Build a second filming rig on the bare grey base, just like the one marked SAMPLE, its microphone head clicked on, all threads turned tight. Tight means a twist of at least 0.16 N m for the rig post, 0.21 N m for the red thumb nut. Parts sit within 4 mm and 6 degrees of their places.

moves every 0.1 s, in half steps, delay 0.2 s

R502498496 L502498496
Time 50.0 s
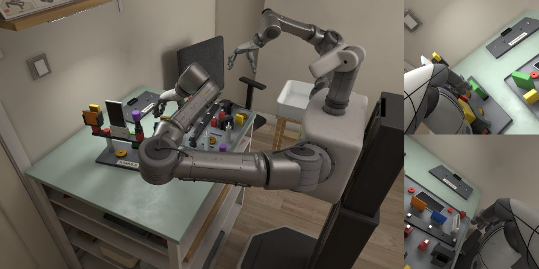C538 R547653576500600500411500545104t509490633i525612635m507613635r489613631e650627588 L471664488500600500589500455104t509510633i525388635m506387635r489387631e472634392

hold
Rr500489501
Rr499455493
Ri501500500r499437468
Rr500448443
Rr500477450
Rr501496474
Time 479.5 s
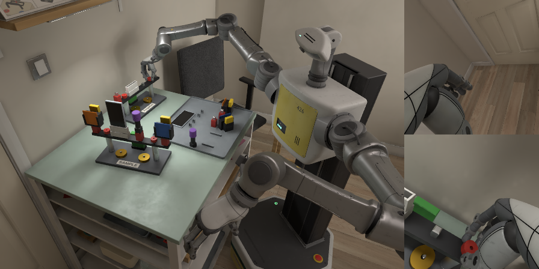C538 R426688620500600499419500559016t516534634i528565635m502567634r490544563e531617619 L507664355500600500593500538104t509510633i525388635m506387635r489387631e613631333

R503496499500544500500t504539481i494480492m501481491
R503496499501544498500t504538482m501481491r499501499
R503496499501542498500t504538482r500501499
R503496499500542500500t503538482m502482491
R504496500500532500500t503537483
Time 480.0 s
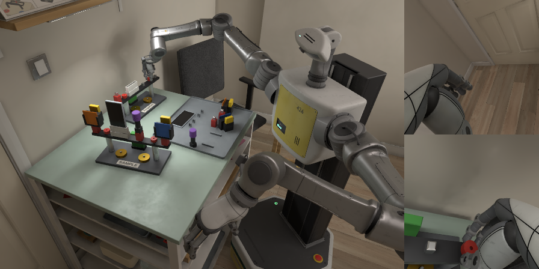C538 R426688620500600500448500586017t516534634i526567635m504568635r489546561e523615614 L507664355500600500593500538104t509510633i525388635m506387635r489387631e613631333

Rt503537483
R503496499501504498500t503537483
Rt503537483
Rt502534485i497480492m500484492
Rt501518494i498490496m500491496
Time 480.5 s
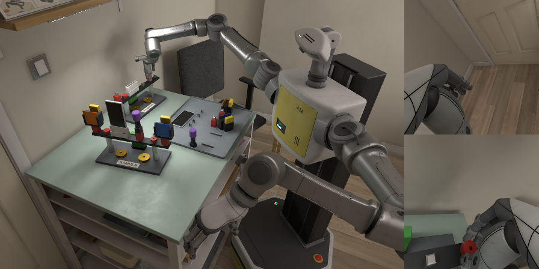C538 R426688621500600500465500594018t516533634i526567636m506568635r489546560e519615612 L507663355500600500593500538104t509510633i525388635m506387635r489387631e613631333

Rt500501500i499500500m500499500
Rt500499500i499501500m499500500
Ri499501500
R503498499499480502500t500500499m500501500
R503498499500448500500i499501500
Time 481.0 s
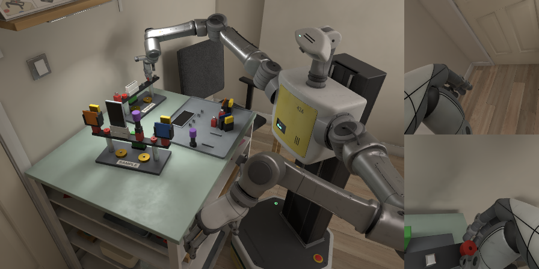C538 R426688621500600500465500594022t515531634i526569636m506569636r489546560e519615611 L507663355500600500593500538104t509510633i525388635m506387635r489387631e613631333

R504496497500424500500t499496500i500505500m501505500r500500501
R505498498499414502500t499494500i500507499m501507499r500498505
R504498500497414501500t499496500i500505499r500497507
R503498499497414501500t500499500i500501500m500502500r500497507
R500496500499434502500m500499500r500499506
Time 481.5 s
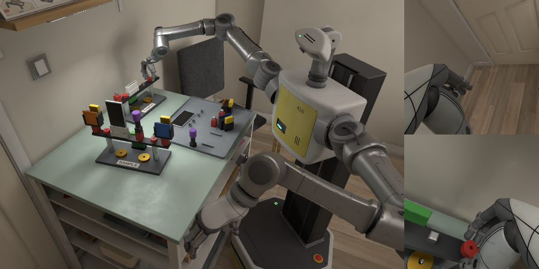C538 R426688620501600500416501554034t514526634i526575635m507576635r489544564e531617619 L507663355500600500593500538104t509510633i525388635m506387635r489387631e613631333

R501496503500468504500
R503496499r500500503
R504496497499498502500m500499500
Rt500502500i500496500m500497500
Rt501505500i500493500m500494500
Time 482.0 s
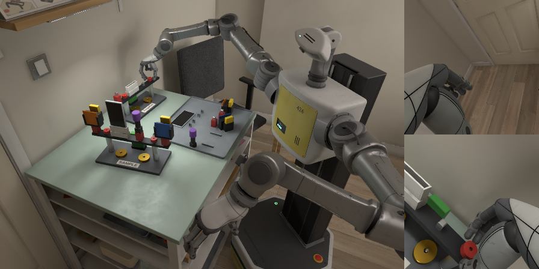C538 R426687620500600500404500527033t515526634i526575635m507575635r489543571e535618621 L507663355500600500593500538104t509510633i525388635m506387635r489387631e613631333

Rt501508501i500490500m500492501
Rt501509501i500495500m500496501
Rt500499500i499499500m500500499
Rt501516494i498492497m499492496r500501498
Rt503532486i497483493m499484492r500500497
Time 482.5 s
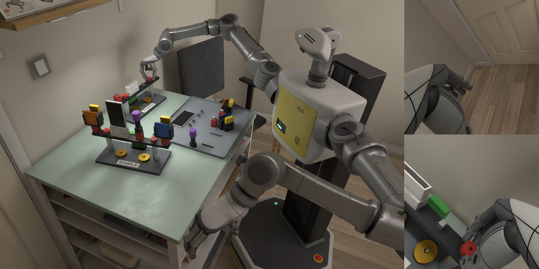C538 R426687620500600500404500526023t515531635i526568636m507571635r489543571e535618621 L507663355500600500593500538104t509510633i525388635m506387635r489387631e613631333

Rt505543478i497477490m499478489r500500497
R503496499500510500500t505542479m499480490r500500497
R503496499500526500500t505542479i495477491m499479490r500500497
R501496498500538500500t505542479m499478490r500500497
R502496501500542500500t505541479r500501497
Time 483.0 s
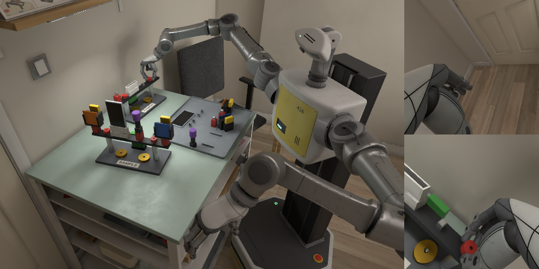C538 R426688620500600500406500535016t516534633i528564635m505569634r489543567e534618621 L507663355500600500593500538104t509510633i525388635m506387635r489387631e613631333

R502496501500544500500t505541478i495478490r500501497
R504496502501542498500t505541479r500501497
R504496502501542498500t503535484i497481492m502482492r500501497
R504496502501544498500t502530487i498482493m503484493
R505496503500544500500t503535484i497481492m502482491r500501498e464492478
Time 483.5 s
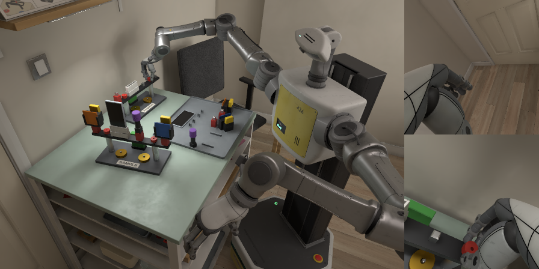C538 R425688620500600499426500568017t516534633i525566635m503568635r489545562e529617618 L507664355500600500593500538104t509510633i525388635m506387635r489387631e613631333

R504498500500542500500t501528489i497485494m501485493r500501499
R504496500501542498500t501530488i497484494r500501499
R504496500501542498500t502534485i497482492m501483492
R504498500501534498500t503538482i495480492m500481491
Rt503540481i495479491m500479490
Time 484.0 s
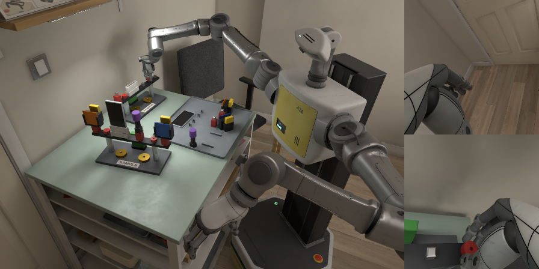C538 R425688621500600500458500591018t516533634i527565635m506569635r489546560e521615613 L507664355500600500593500538104t509510633i525388635m506387635r489387631e613631333

Rt503541480
R507496499500500500500t503541480
Rt503540480
Rt503539481m497480490
R504496497500500500500t501521493i496490497m498489496
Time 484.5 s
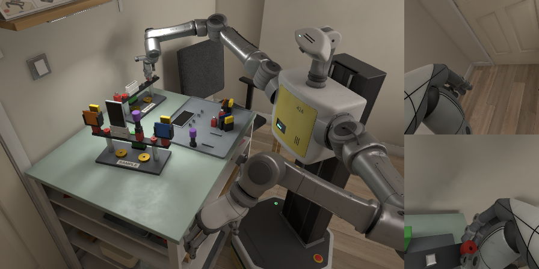C538 R426688621500600500465500594017t516533634i529565635m508569635r489546560e519615612 L507663355500600500593500538104t509510633i525388635m506387635r489387631e613631333

Rt500499500i500501500m501500500
R504498500m502500500
R504498500m501500500
R503498499498480499500t500500499i500500499m501500500
R503498499500446500500i500501500m500501500
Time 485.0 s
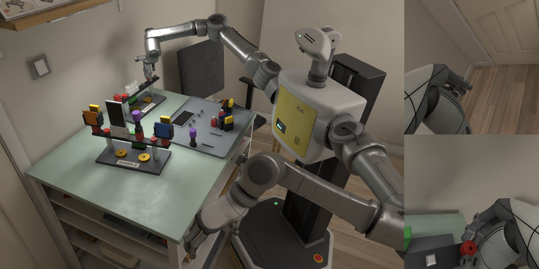C538 R426688621500600500465500594022t515531634i529567635m508570636r489546560e519615612 L507663355500600500593500538104t509510633i525388635m506387635r489387631e613631333

R504498497500422500500t499496500i500505500m501505500r500500501
R505496498499416502500t499494500i500509500m499507499r500498505
R504496497497414501500t499495501i497507500m499505500r500497507
R502498496497412501500t500499501i497503500m499501500r500497507
R500496500499432502500m499498500r500499506
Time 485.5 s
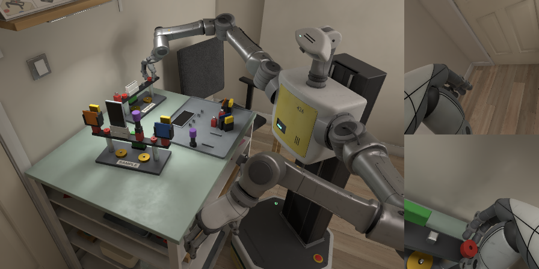C538 R426688620502600500412501547035t514525634i527575635m508577635r489544566e531617619 L507663355500600500593500538104t509510633i525388635m506387635r489387631e613631333

R501494503500468504500
Rr500501503
hold
Rt501504500i500497500m500497500
Rt501508500i500494500m500493500
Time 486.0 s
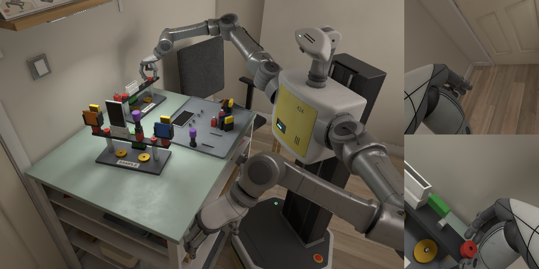C538 R426688621500600500404500527033t515526634i526575635m507575635r489544571e535618621 L507663355500600500593500538104t509510633i525388635m506387635r489387631e613631333

Rt502510500i500491500m500491500
Rt501505500i499495500m500495500
Rt500499499m500500499
Rt502519494i498493498m499491496r500500499
Rt504536485i498484494m499483492r500500497
Rt505539483i498483493m499482492
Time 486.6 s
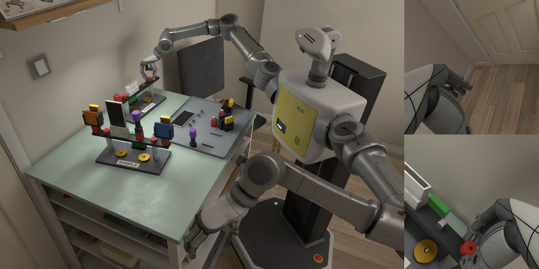C538 R426688621500600500404500527021t515532634i525568636m507570635r489544571e535618621 L507663355500600500593500538104t509510633i525388635m506387635r489387631e613631333

R501496498500508500500t504536485r500500497
R501496498500526500500t505539482i496482493m499481491r500500497
R501496498500538500500t505543478i496481492m499479490r500500497
R501496498500544500500t506545476i496480491m499478489r500501497
R500496500500544500500t506545476i496479491r500501497
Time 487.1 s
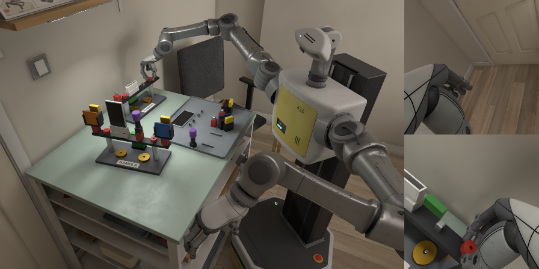C538 R426688621500600500411500545018t516534634i526567635m505569635r489544566e534617620 L507663355500600500593500538104t509510633i525388635m506387635r489387631e613631333

R500496500502544501500t505544477r500501497
R502496501502544501500t505544477r500501497
R502496501500544500500t505544477r500501497
R502496501501544498500t505544477r500501498e464492478
R504496502501544498500t505543477
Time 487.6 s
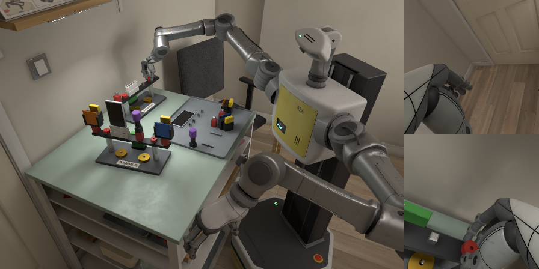C538 R426688620500600499432500573017t516534634i525566635m503568635r489546561e528617617 L507664355500600500593500538104t509510633i525388635m506387635r489387631e613631333

R504496502502544501500t504543478
R504496500502544501500t504543478
R506496501500536500500t504543478
R505496503501518498500t503542478i496480492
R506496501501506498500t503542478
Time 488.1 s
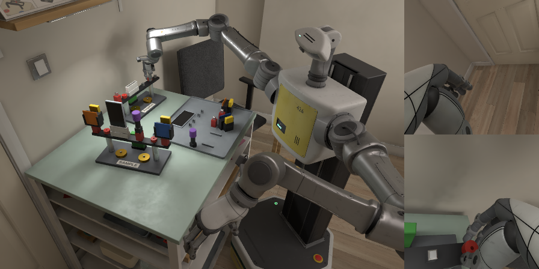C538 R425688620499600500462500593016t516535634i526566634m503568635r489546560e520616613 L507664355500600500593500538104t509510633i525388635m506387635r489387631e613631333

Rt503542478i496481492
Rt503541479
Rt500522492i498490497m502488495
R506496501500504500500t500501500i501500500m500499500
Rt500499500m499500500
Ri499501500m499500500
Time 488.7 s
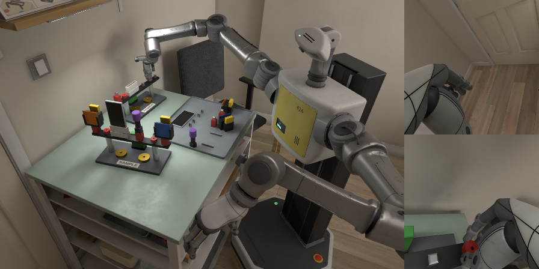C538 R425688620500600500464500593018t516534634i526566635m503569635r489546560e519616612 L507664355500600500593500538104t509510633i525388635m506387635r489387631e613631333

R506496501500480500500t500500499m500500499
R504498500500446500500i499500499m500501499
R504498500500422500500t500497499i500504499m500505500r500500501
R504496500500414500500t499493500i500507500m502507501r500498505
R503496499500414500500i499508500m503505500r500499506
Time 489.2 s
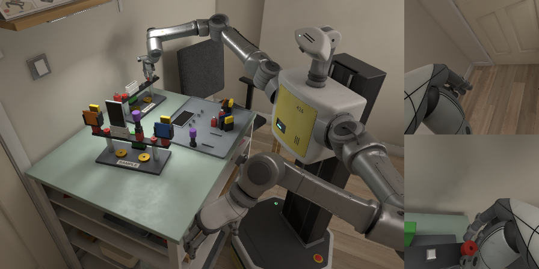C538 R426688620500600500443500582023t515531634i526569635m503570634r489546560e526616616 L507664355500600500593500538104t509510633i525388635m506387635r489387631e613631333

R504498497497412501500t499497501i499503501m503501500r500499506
R501498498498432504500t500500501i500499500m502499500r500499505
R501494503500466504500t500502500r500499504
Ri500499500r500499503
hold
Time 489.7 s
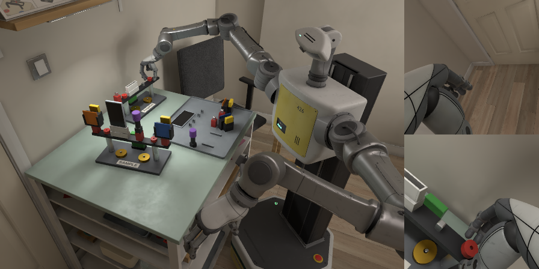C538 R426688621501600500404500527033t514526634i526575635m506575635r489544569e534617621 L507663355500600500593500538104t509510633i525388635m506387635r489387631e613631333

Rt501503500i500498500m501497500
Rt501507500i500494500m501494500
Rt502509500i500491500m500491500
Rt501504500i500491500m500495500
Rt500498500i500496500m499500500
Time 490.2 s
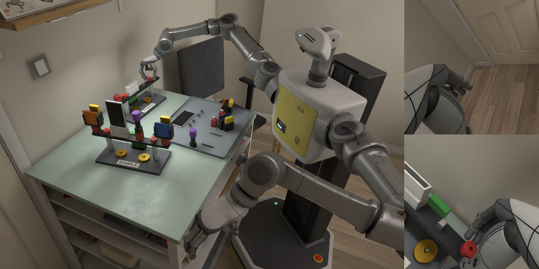C538 R426688621500600500404500527023t515531634i526569635m507570636r489543571e535617621 L507663355500600500593500538104t509510633i525388635m506387635r489387631e613631333

Rt502517495i499494498m499491496r500500499
Rt504534487i497487495m499484493r500500497
Rt504534486i497486494m500484493
R503498499500510500500t504533486i498485494m500484493r500500497
R503498499500526500500t504535485i498483493m499482492r500500497
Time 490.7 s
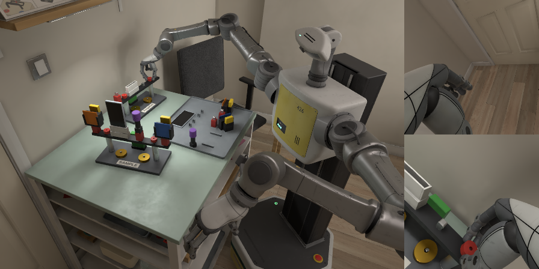C538 R426688621500600500404500527019t516533634i525567635m506568635r489543568e535617621 L507663355500600500593500538104t509510633i525388635m506387635r489387631e613631333

R501496498500538500500t504539482i497481493m499480491r500500497
R501496498500542500500t505542479i496480492m499478489r500501497
R501496498500544500500t506544477i495479492m499477489r500501497
R501496498500544500500t506545477i495480492r500501497
R503496499502544501500t506543477i495482492m495476488r500501497
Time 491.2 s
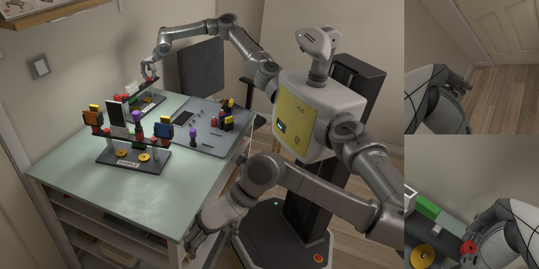C538 R426688620500600499417500555018t516533634i527565635m511570635r489544564e532617619 L507664355500600500593500538104t509510633i525388635m506387635r489387631e613631333

R504496500502544501500t506542479i496484493
R504496500501544498500t505539481i496486494m493478490r500501499e465490476
R504496502501544498500t505537483i496487495m493477489r500501499
R505496503501544498500t505536484i496488495r500501499
R509498505501544498500t505533485i497490496m495475488
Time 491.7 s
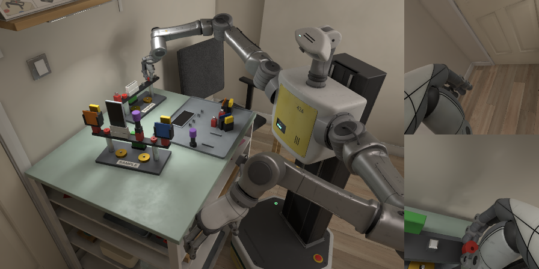C538 R425688620499600500444500583015t516536633i526562634m510572636r489546561e524616615 L507664355500600500592500538104t509510633i525388635m506387635r489387631e613631333

R511498506500536500500t505533485i498491496m495475488
Rt505532485
Rt505535483i498490496m500473487
R512496507t505536483m498472486
Rt505537482i497489496m500470486
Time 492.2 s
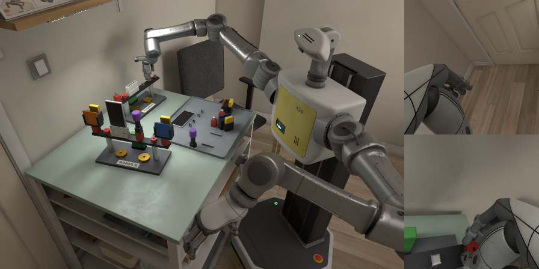C538 R424688619499600500464500593014t516537633i526561633m505572636r489546560e519615612 L507664355500600500593500538104t509510633i525388635m506387635r489387631e613631333

R512496507501504498500t502520493i498495498m503484494
Rt500500499i500500499m499500500
Rt500499500m499500500
Ri499500500m499501500
Rt500501500
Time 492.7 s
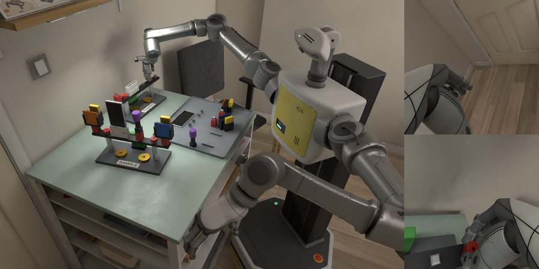C538 R425688620499600500465500594019t516534633i527563634m505573637r489546560e519615612 L507664355500600500593500538104t509510633i525388635m506387635r489387631e613631333

Rt500501499i499499499m499501499
Rt500497499i499503499m500505499r500500501
Rt499492500i499510500m501507500r500498505
Rt498490500i499513500m502506499r500497507
Rt499493501i498511501m502502500r500497507
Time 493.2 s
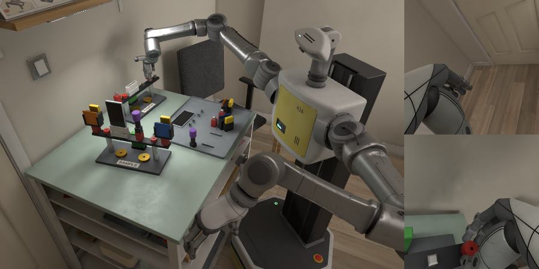C538 R426687621500600500466500594028t515530633i527569634m505578636r489546562e519615612 L507664355500600500593500538104t509510633i525388635m506387635r489387631e613631333

Rt500498501i499504501m501499500r500499506
Rm500497500
Ri500498500
Rr500500501
hold
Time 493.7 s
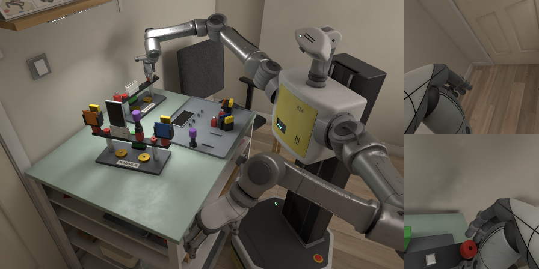C538 R426688621500600500465500594038t514524634i525578635m506578635r489543571e519615612 L507664355500600500593500538104t509510633i525388635m506387635r489387631e613631333

hold
R509478491500510500500
R516456484500522500500t500499500m501501500
R524446472500536500500
R531448460500548500500
R535458453500558500500
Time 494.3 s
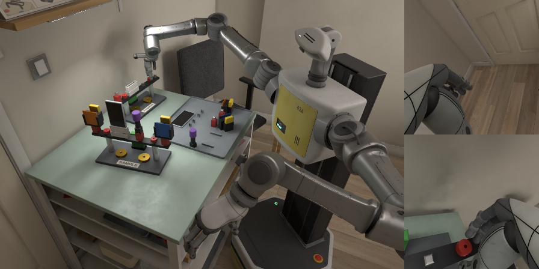C538 R428681618500600500480500598039t514523634i525578635m507578635r489543571e519614611 L507663355500600500593500538104t509510633i525388635m506387635r489387631e613631333

R540470449499566497500
R542484448499570497500
R543494446499570497500
R543502446501570498500
R543508446499570497500
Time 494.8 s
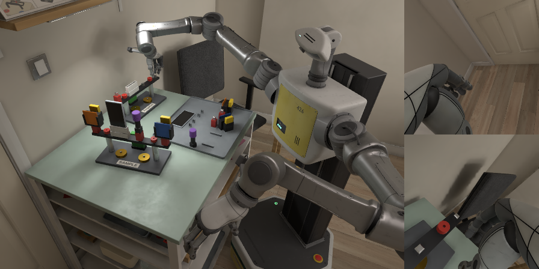C538 R438675605499600500538500593039t514523634i525578635m507578635r489543571e511612605 L507664355500600500593500538104t509510633i525388635m506387635r489387631e613631333

R543514446499572497500e473502474
R543518446498572499500e478500479
R543520446498570499500e484504487
R546522445498572499500
R545526447498572499500
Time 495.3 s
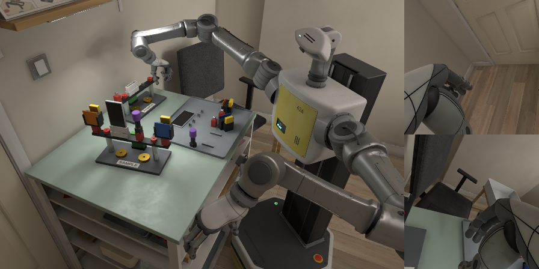C538 R449679591499600501586501551039t514523634i525578635m507579635r489543571e507613600 L507664355500600500593500538104t509510633i525388635m506387635r489387631e613631333

R545530447496572498500
R543532446496572498500
R543530446498572499500
R545532447498572499500
R545532447496572500500
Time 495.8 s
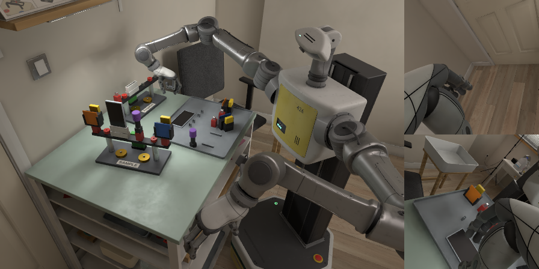C538 R460687576500600501599501488039t514523634i525578635m507579635r489543571e509617605 L507663355500600500593500538104t509510633i525388635m506387635r489387631e613631333

R545532447496572500500
R543530446497572501500
R541526450497566501500
R538520455496560500500
R530512466496546500500
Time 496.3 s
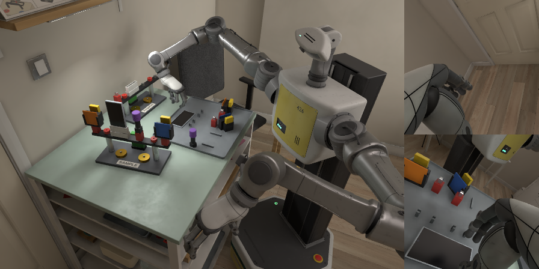C538 R472696561500600501569501428039t514523634i525578635m507579635r489543571e520619614 L507663355500600500593500538104t509510633i525388635m506387635r489387631e613631333

R520506477497532501500
R511502488497518501500
hold
hold
R503498499500500500500
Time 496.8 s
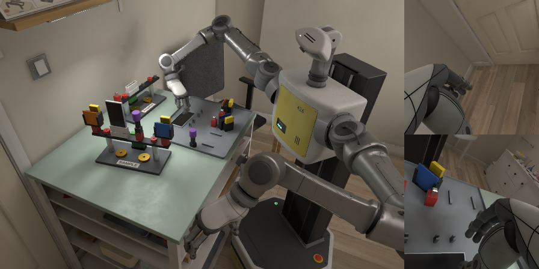C538 R475698557500600500553500415039t514523634i525578635m507579635r489543571e527619617 L507663355500600500593500538104t509510633i525388635m506387635r489387631e613631333

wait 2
B500501499
B502506491
B505515477
B508526461
B511536447
